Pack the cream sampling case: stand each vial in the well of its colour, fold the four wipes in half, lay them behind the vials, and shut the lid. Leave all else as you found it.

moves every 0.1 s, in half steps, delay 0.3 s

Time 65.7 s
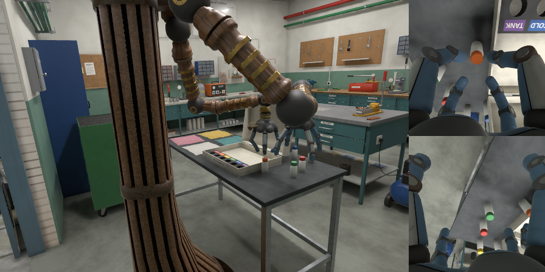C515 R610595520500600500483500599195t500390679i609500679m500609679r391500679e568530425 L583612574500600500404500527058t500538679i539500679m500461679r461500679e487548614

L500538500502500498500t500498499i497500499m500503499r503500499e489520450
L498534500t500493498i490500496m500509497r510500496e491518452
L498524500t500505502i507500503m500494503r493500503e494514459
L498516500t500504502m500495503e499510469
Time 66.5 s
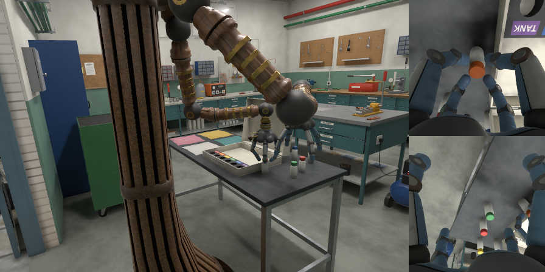C515 R610595520500600500483500598195t500390679i609500679m500609679r391500679e568529425 L584625574500600500404500528047t500534678i533500678m500467678r467500678e482555598

Lt500497500i498500500m500503500r502500500
Lt500495500i496500500m500505500r504500500
Lm500505500
Lt500495500i496500500m500505500r504500500
Lt500495500i496500500m500505500r504500500
Lt500495500i496500500m500506500r504500500
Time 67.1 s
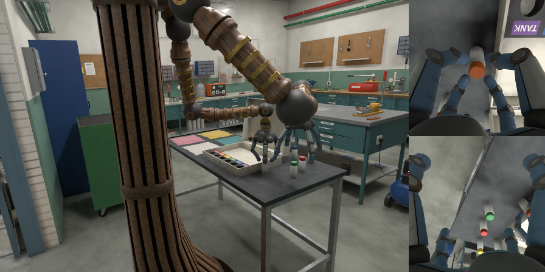C515 R610595520500600500483500599195t500390679i609500679m500609679r391500679e568530425 L584625574500600500404500528045t500532679i533500679m500468679r467500679e482555598

Lt500495500i495500500m500506500r505500500
Lt500495500i495500500m500506500r505500500
Lt500495500i495500500m500506500r505500500
Lt500501500i495500500m500501499r505500500
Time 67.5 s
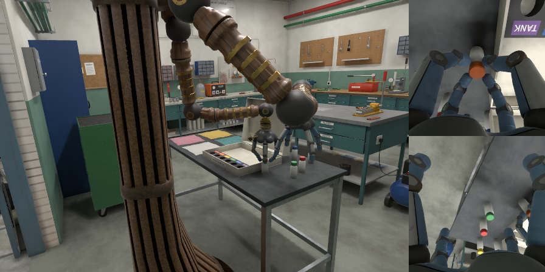C515 R610595520500600500483500598195t500390679i609500679m500609679r391500679e568530425 L584625574500600500404500528033t500526679i529500679m500474679r471500679e482555598

Lt500501499i500500499r505500500
Lt500498499i498500499m500504498r501500500
Lt500492497i492500496m500511496r506500496
Lt500488495i485500493m500517492r513500492
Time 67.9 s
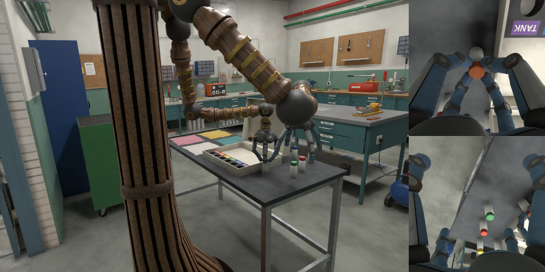C515 R610595520500600500483500599195t500390679i609500679m500609679r391500679e568530425 L584625574500600500404500528029t500525679i525500679m500476680r477500680e482555598

Lr513500493
Lr512500494
Li487500494
hold
hold
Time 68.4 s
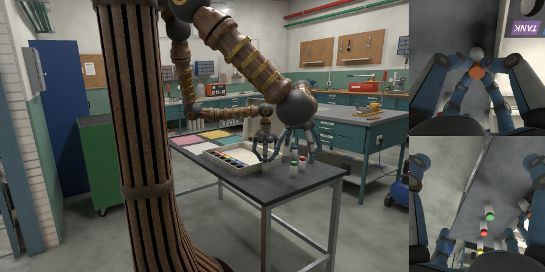C515 R610595520500600500483500599195t500390679i609500679m500609679r391500679e568530425 L584625574500600500404500528025t500523679i523500679m500478679r478500678e482555598

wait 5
L496486499e501506478
L496470499m500516492r511500495e498512457
L498450498e501514441
L496434499t500489494i486500493m500517491e505510450
L489424504t500487494i485500492m500519490r513500493e508504477
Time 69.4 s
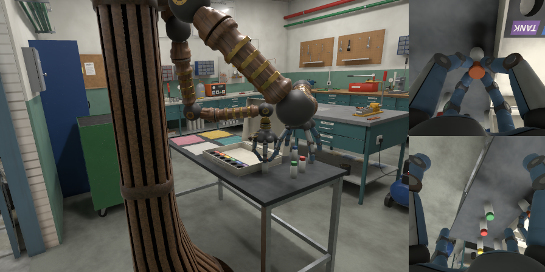C515 R610595520500600500483500599195t500390679i609500679m500609679r391500679e568530425 L584624574500600500404500528025t500523679i523500679m500478679r478500678e482555596

L482422513500500502500t500486493i483500491m500520489r515500492e505500505
L467440531i482500491m500521489r516500492e488492539
L448462547e467486560
L437480557e448482565
